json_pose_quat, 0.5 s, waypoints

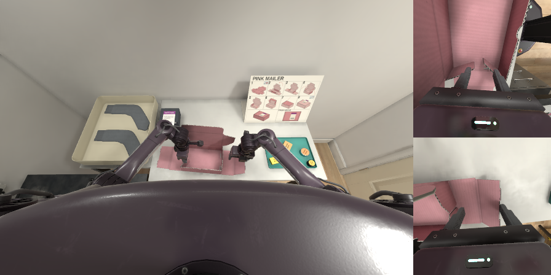R 384 -178 65, 1 4 -100, -10 -99 -4, 82. L 394 114 76, -9 1 -100, -99 8 9, 51. Base. Head 0 63. Camera 113 -3 857, 45 0 -89, 0 -100 0
{"right": {"position": [0.384, -0.178, 0.065], "rotation": [0.021, -0.999, 0.050, -0.001], "gripper": 0.082}, "left": {"position": [0.394, 0.114, 0.076], "rotation": [0.030, 0.677, -0.735, -0.031], "gripper": 0.051}, "base": [0.000, 0.000, 0.000], "head": [-0.001, 1.099]}

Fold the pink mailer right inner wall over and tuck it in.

{"right": {"position": [0.382, -0.204, 0.020], "rotation": [0.032, -0.998, 0.049, -0.001], "gripper": 0.080}, "left": {"position": [0.392, 0.115, 0.066], "rotation": [0.034, 0.678, -0.734, -0.039], "gripper": 0.053}, "base": [0.000, 0.000, 0.001], "head": [0.001, 1.098]}
